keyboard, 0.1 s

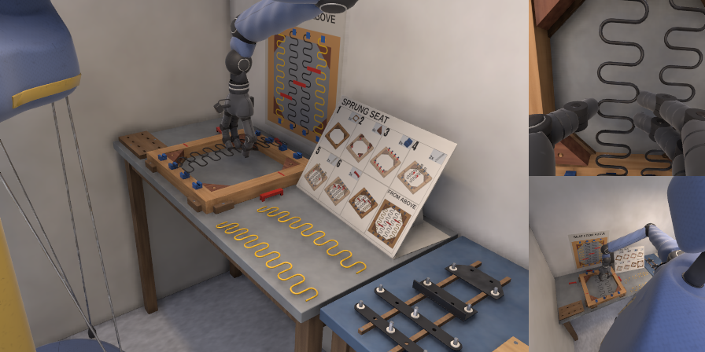R -76 604 1410, -1 100 0, -58 -1 82, 44, tips 0 -34 177, 15 33 178, -15 32 178. Base. Camera 696, 0 45 89, 100 0 0

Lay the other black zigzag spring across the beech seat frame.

> f3 w1 x15
